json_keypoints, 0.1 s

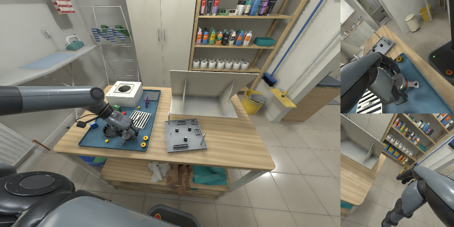R 380 -419 371, 1 0 -100, 100 1 1, 96, tips 17 -13 122, 29 106 123, 6 107 125, -18 107 121. L 382 306 40, 0 0 -100, -11 99 0, 54, tips 17 -12 124, 27 -82 125, 6 -82 125, -13 -40 66. Base. Head 15 45. Camera 129 20 512, 68 18 -71, 25 -97 0
{"right": {"points": [379.2, -419.0, 491.5, 322.3, -419.3, 370.9, 438.3, -418.7, 372.0], "thumb": [16.9, -12.7, 121.9], "index": [29.1, 106.0, 123.5], "middle": [5.6, 107.0, 124.6], "ring": [-18.0, 106.8, 121.1]}, "left": {"points": [381.3, 306.0, 160.1, 377.6, 342.7, 40.1, 385.6, 269.1, 40.2], "thumb": [16.6, -11.6, 123.9], "index": [26.8, -82.1, 124.5], "middle": [5.6, -82.2, 124.6], "ring": [-13.1, -39.9, 66.2]}, "base": [0.0, 0.0, 0.000], "head": [0.254, 0.790]}

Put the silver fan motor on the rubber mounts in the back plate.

{"right": {"points": [379.2, -419.2, 491.4, 322.3, -419.4, 370.9, 438.3, -418.9, 371.9], "thumb": [16.8, -12.7, 121.9], "index": [29.1, 105.9, 123.5]}, "left": {"points": [381.5, 306.0, 159.9, 378.3, 339.0, 39.9, 385.5, 273.0, 39.9], "thumb": [16.6, -16.6, 123.9], "index": [26.8, -77.1, 124.5], "middle": [5.6, -77.2, 124.6], "ring": [-13.3, -39.9, 65.6]}}
